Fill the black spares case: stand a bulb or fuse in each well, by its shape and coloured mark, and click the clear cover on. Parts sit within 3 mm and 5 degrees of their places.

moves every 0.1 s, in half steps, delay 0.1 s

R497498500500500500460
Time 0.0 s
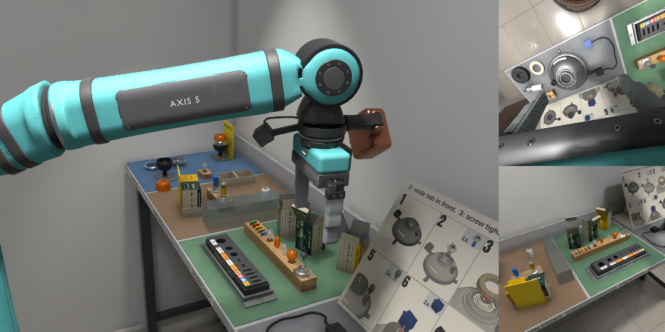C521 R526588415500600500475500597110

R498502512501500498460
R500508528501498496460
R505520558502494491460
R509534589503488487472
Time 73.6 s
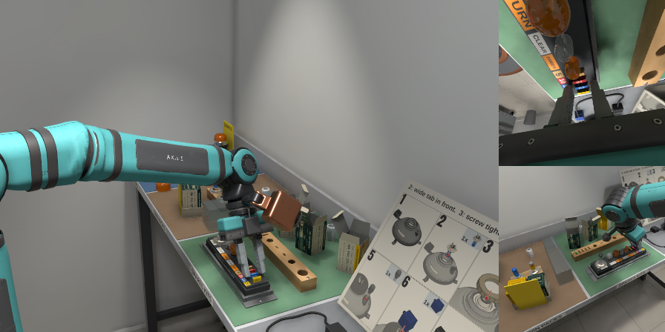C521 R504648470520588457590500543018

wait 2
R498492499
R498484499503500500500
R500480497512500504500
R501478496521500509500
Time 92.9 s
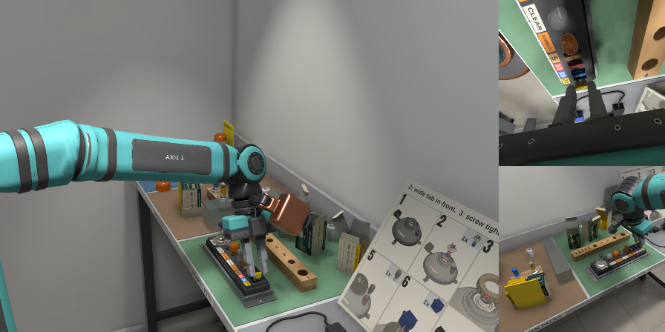C521 R506645466516593467590500543018

R498498499
hold
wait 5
R498512499
R498522499
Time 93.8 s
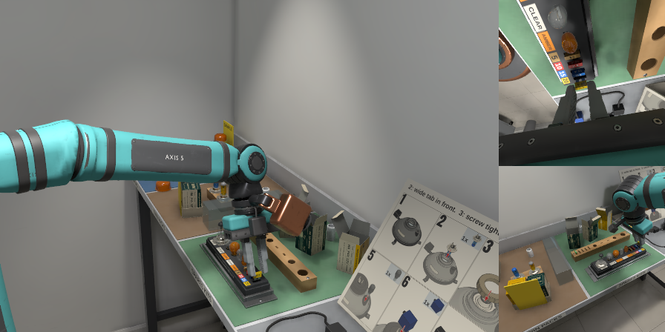C521 R506646466516593467590500543018

R498522499
hold
hold
hold
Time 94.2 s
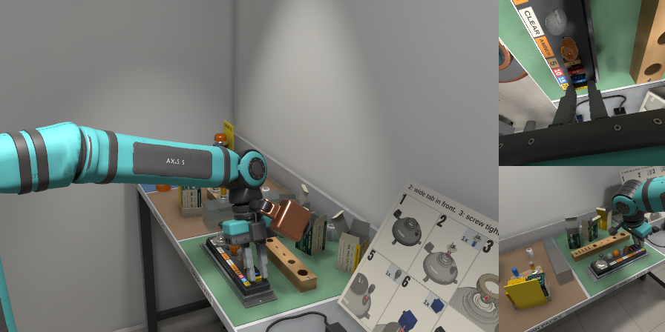C521 R506649466516593467590500543018

hold
R498498499500500500510
R498498499500500500508
hold
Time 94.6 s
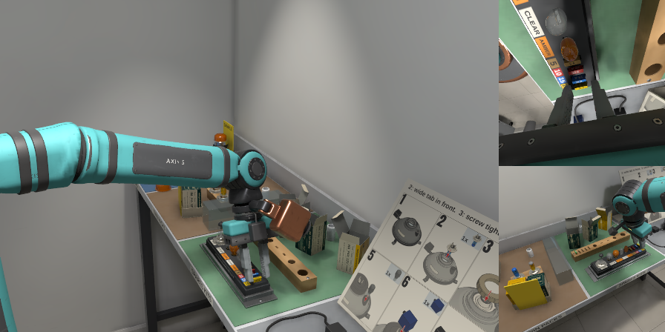C521 R506649466516593467590500543026

hold
R497492498
R497480498498500499500
R501468493494500498500
R506462482491500495500
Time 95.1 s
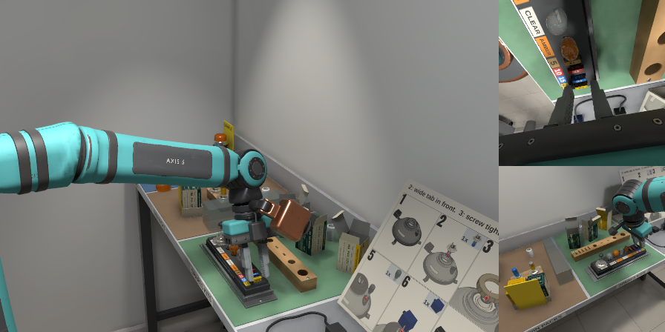C521 R506647466516593466590500543026

R509468479491500495500
R506478482492500497500
hold
hold
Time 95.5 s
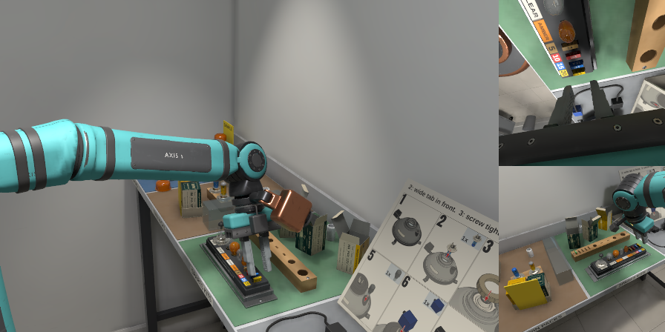C521 R507643464518591462590500543026

hold
R493502509503500500500
R487508523506500502500
R481520534508500503500
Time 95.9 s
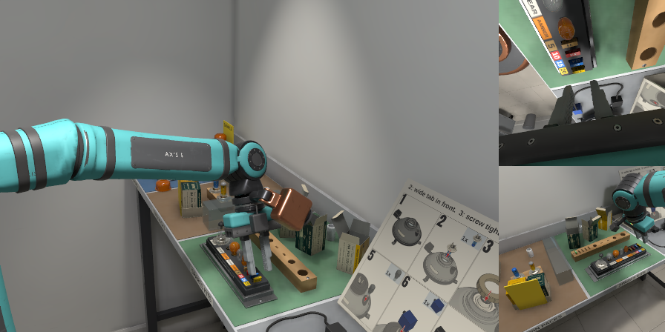C521 R507643465518591463590500543026

R483528535509500505500
R487530526
R492524514
hold
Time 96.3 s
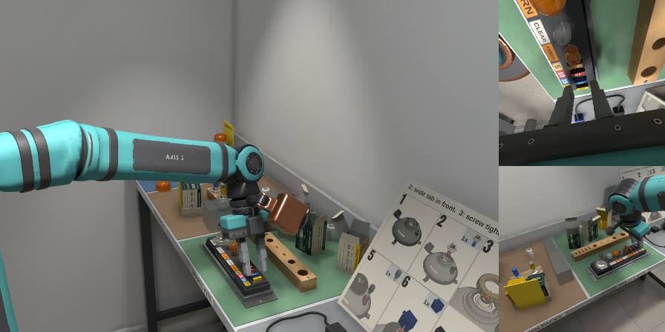C521 R505648470516593466590500543026

R497506500
hold
hold
hold
R498498499500500500488
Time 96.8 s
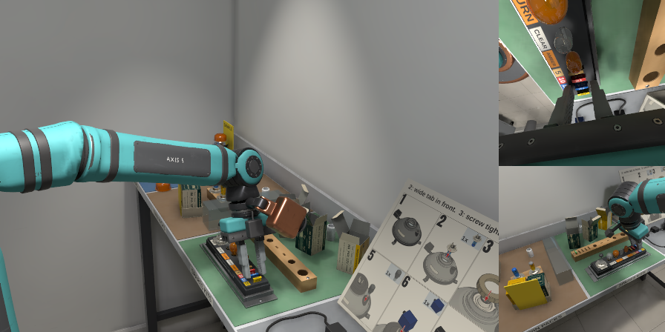C521 R505649470516593466590500543026

hold
hold
hold
R498496499
R500490497
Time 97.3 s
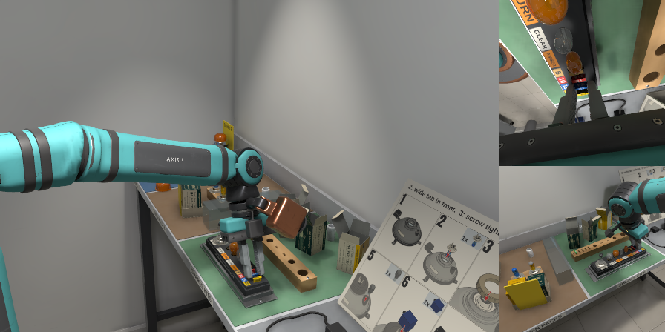C521 R505649470516593466590500543018

R500484497
R498480499491500495500
R497480500482500491500
R498484503480500489500
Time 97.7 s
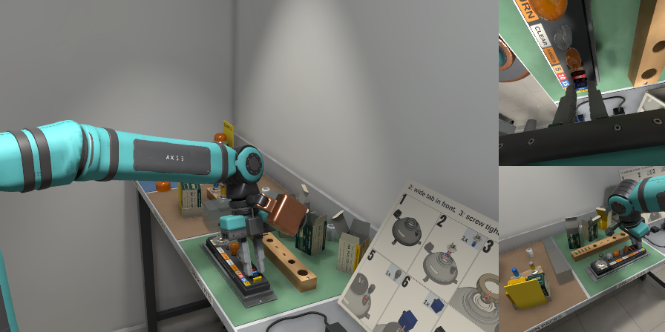C521 R505647470517591463590500543018

hold
hold
hold
hold
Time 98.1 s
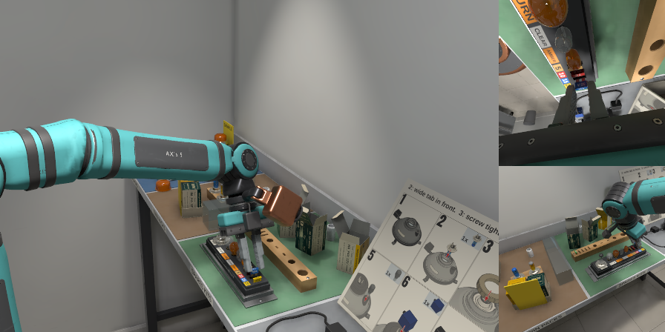C521 R505646470520588458590500543018

R497512498
R497522498
R497522498
hold
R498504499
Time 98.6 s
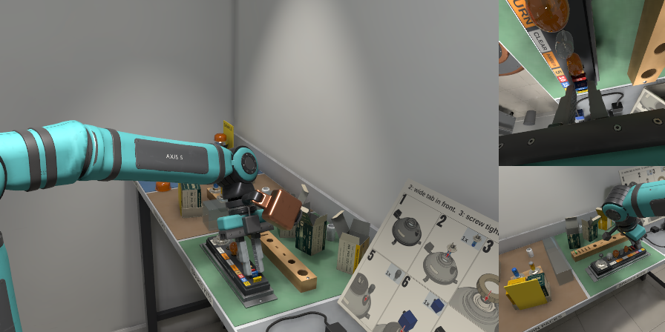C521 R504648470520588458590500543018

hold
hold
R498498499500500500510
R498498499500500500508
hold
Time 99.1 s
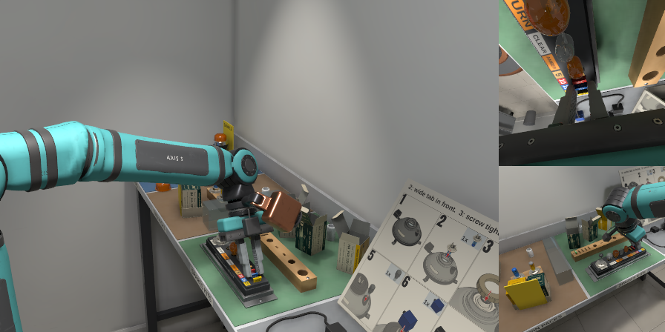C521 R504649470520588458590500543028

hold
hold
R498488499
R501480496
R505468484504500501500
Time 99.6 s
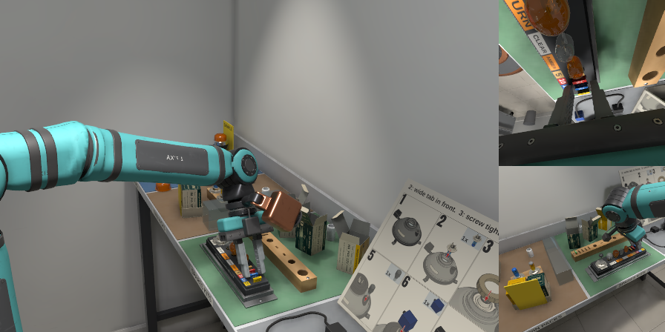C521 R505647470520588458590500543026

R511464470508500503500
R515468461509500505500
R515478461
R511488473
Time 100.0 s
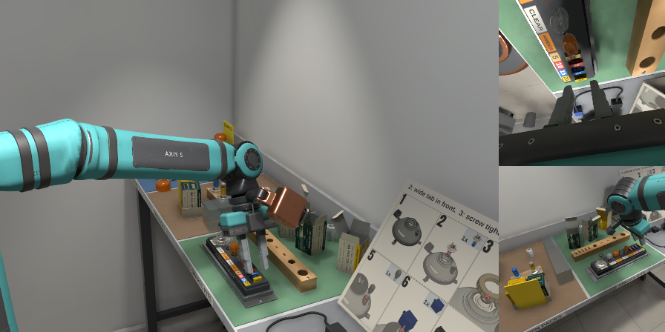C521 R507643465518590461590500543026

R505494484
hold
hold
hold
R490502515
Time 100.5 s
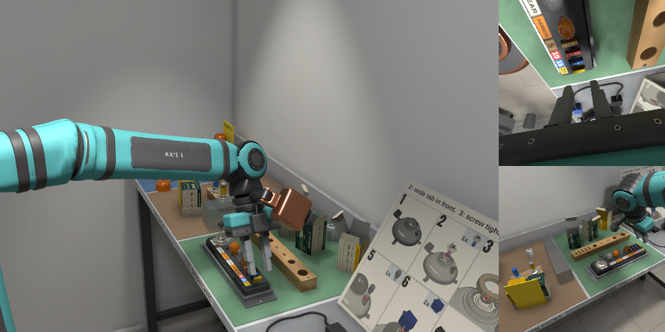C521 R507643464518590461590500543026

R483506535498500499500
R473516553497500498500
R471524559494500498500
R477528545
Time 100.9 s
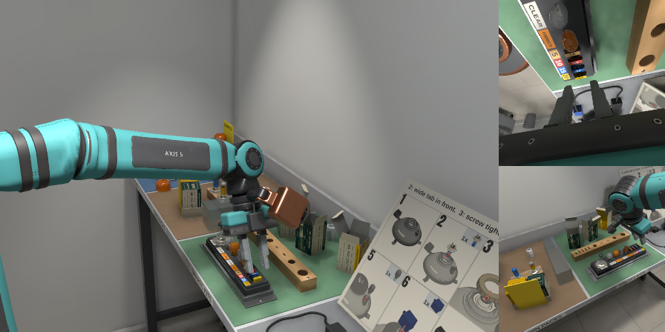C521 R505645470519590460590500543026

R485526526
R493518509
hold
hold
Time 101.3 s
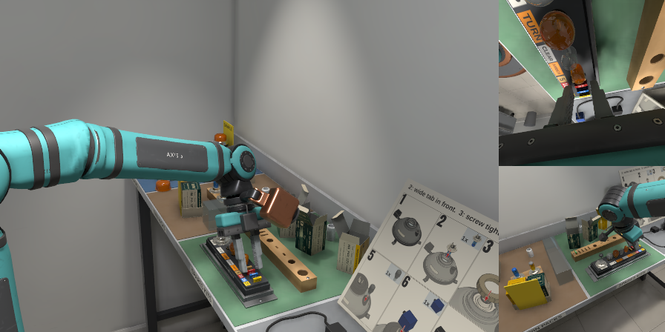C521 R503648473519589459590501543026

hold
hold
R498498499501500498488
hold
hold
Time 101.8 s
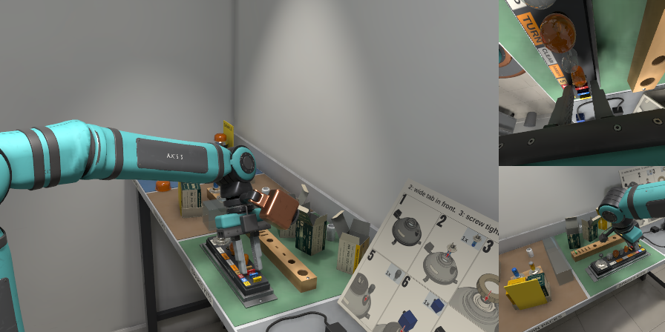C521 R503649473519589459590500543018

hold
R498494499
R498488499
R498482499503500502500
R500480497511500506500
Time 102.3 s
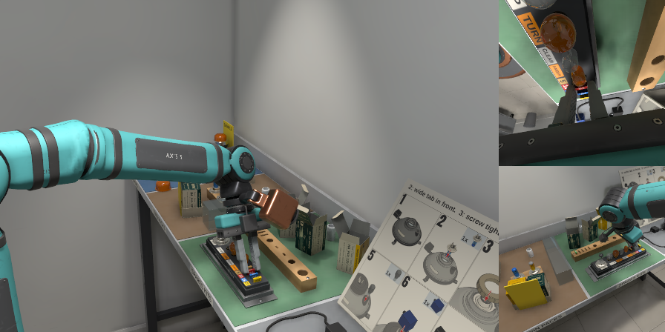C521 R503648474520589459590500543018

R500482497514500508500
hold
R500494497508500503500
hold
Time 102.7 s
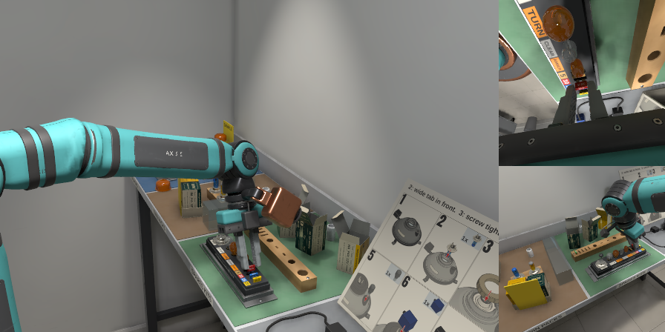C521 R503646473516592464590501543018

hold
hold
R498510499
R498520499
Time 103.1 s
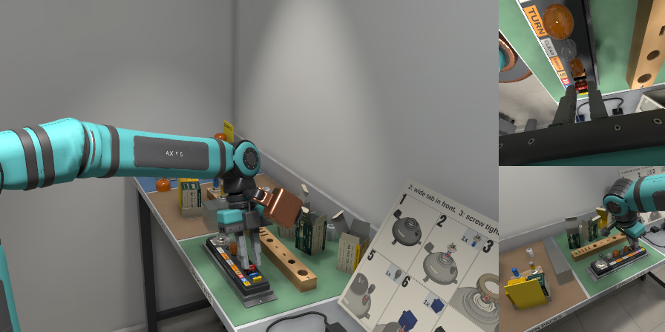C521 R503646473516592465590500543018

R498522499
hold
hold
hold
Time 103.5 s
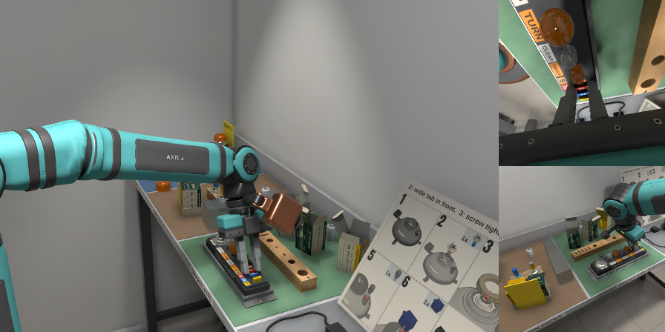C521 R503649473516592465590501543018

R498498499500500500510
R498498499500500500508
hold
hold
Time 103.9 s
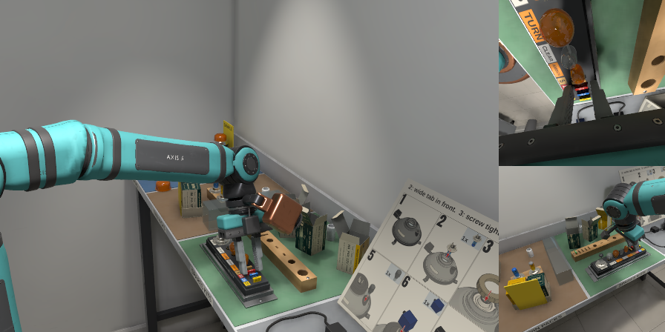C521 R503649473516592465590501543026

hold
R500486497
R499476494
R509466476497500498500
R519464454495500496500
R524472440494500495500
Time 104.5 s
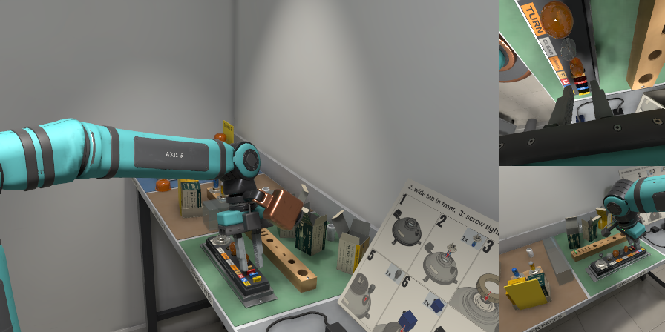C521 R504645471517592464590500543026

R525480443
R517488460
R507494478
R502496491497500500500
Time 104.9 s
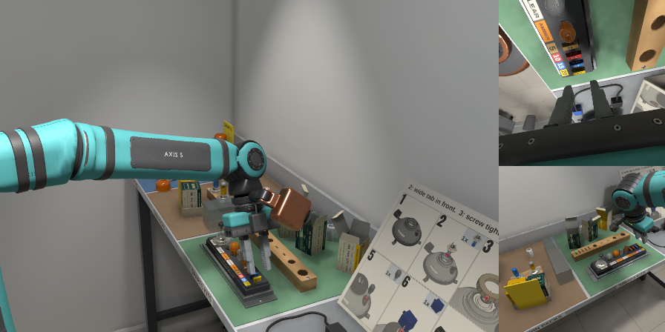C521 R507643464518591463590500543026

hold
hold
hold
R492490514
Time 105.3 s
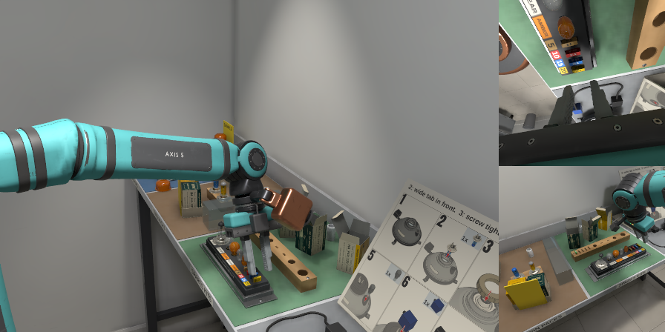C521 R507643464518591462590501543026

R481482534
R465482570
R451492597
R454514596
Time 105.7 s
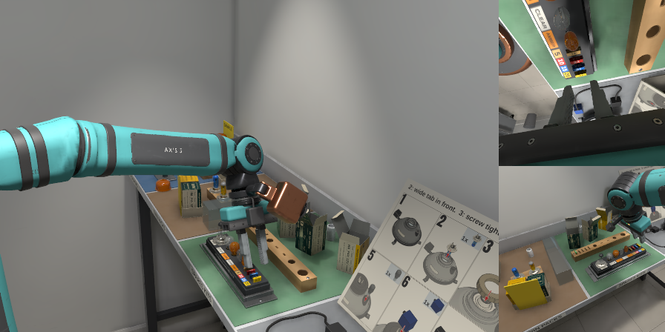C521 R504641472518591462590500543026

R463536575
R476542543
R488538518
hold
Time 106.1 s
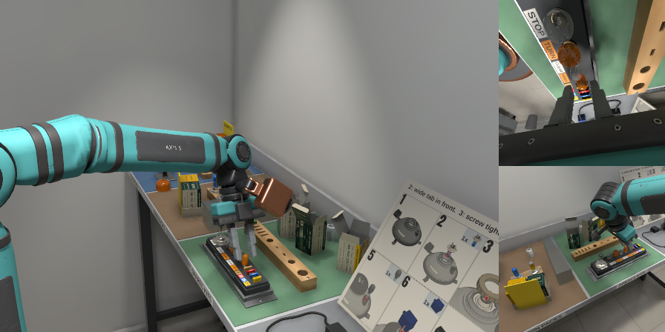C521 R499646481518590461590501543026

hold
hold
hold
R498498499501500498486
hold
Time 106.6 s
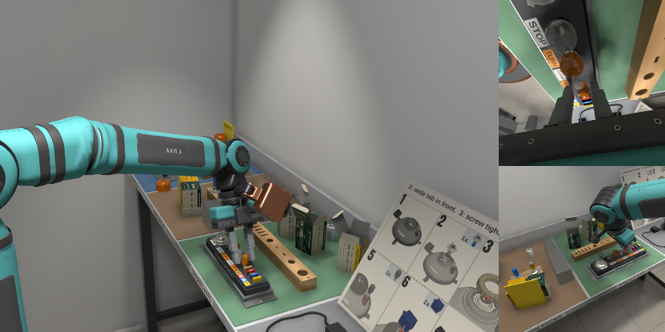C521 R499648482518591462590501543024

hold
hold
hold
R500492497
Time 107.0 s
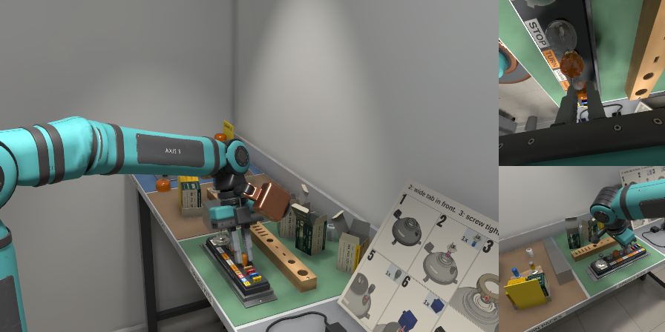C521 R499648482518591462590500543015

R500486497
R500480497
R498480499499500502500
hold
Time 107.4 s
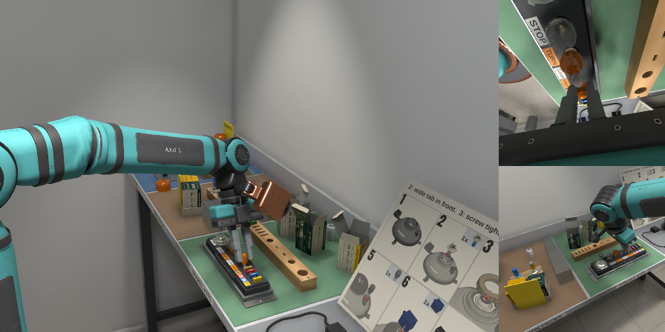C521 R499646482518591462590500543015

hold
R498496499500500500500
hold
hold
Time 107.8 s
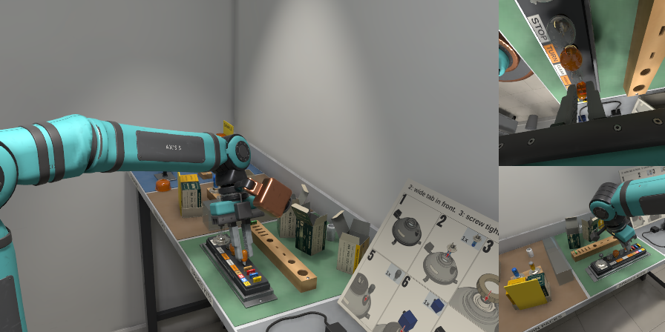C521 R499645482518591461590501543015

R498500496
R498502496
R500510497
R498518499
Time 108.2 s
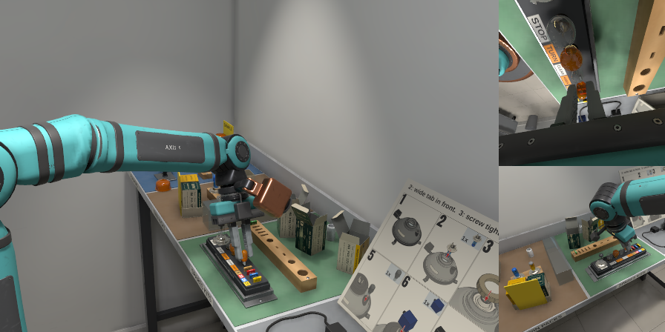C521 R499645482518591462590501543015

R498516499
R498510499
hold
hold
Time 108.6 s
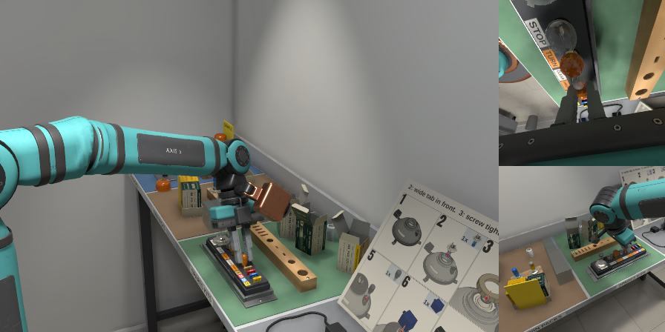C521 R499648482518591461590501543015

R498500499500500500507
hold
hold
hold
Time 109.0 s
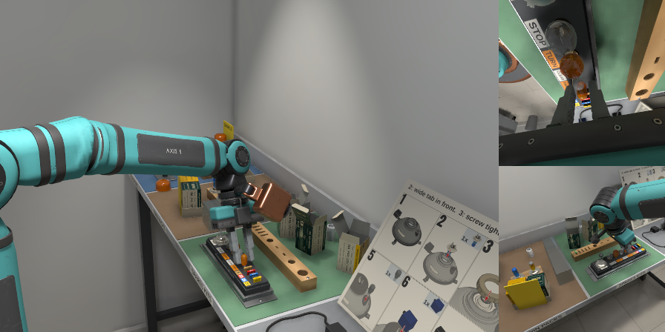C521 R499648482518591461590501543022

R500494497
R500482497
R501468493
R509458476
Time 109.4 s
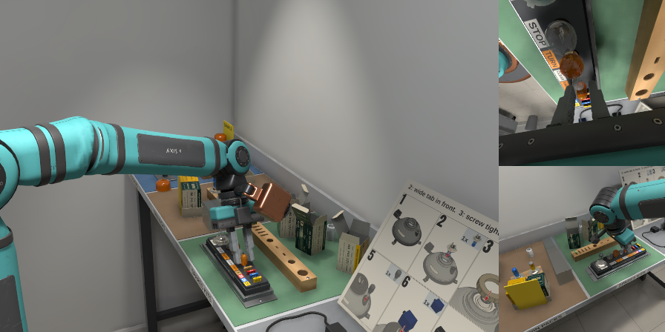C521 R499646482518591461590501543022

R521454451
R534466422
R541480403501500498500
R538500410
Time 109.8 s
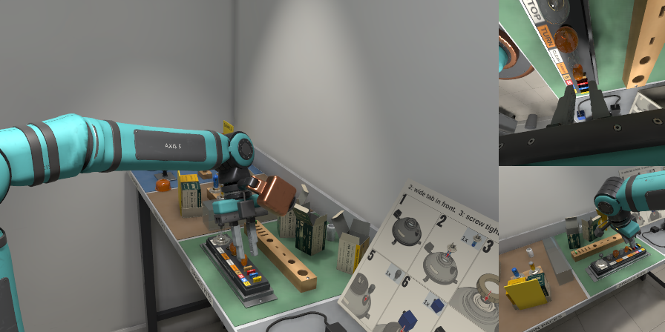C521 R502641475518591462590501543022

R530510430
R518512458
hold
hold
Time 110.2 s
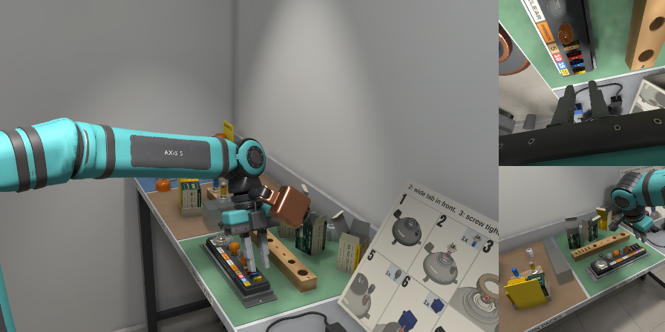C521 R507643464518591462590500543022

hold
hold
R490502515500500500504
R482506532502500501500
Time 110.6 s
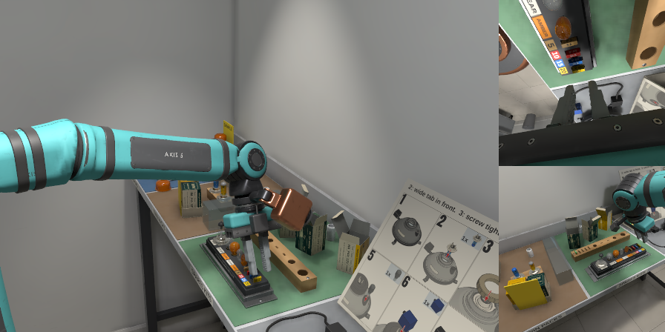C521 R507643464518591462590500543022

R475516551
R473526557504500501500
R478530544
R485526526
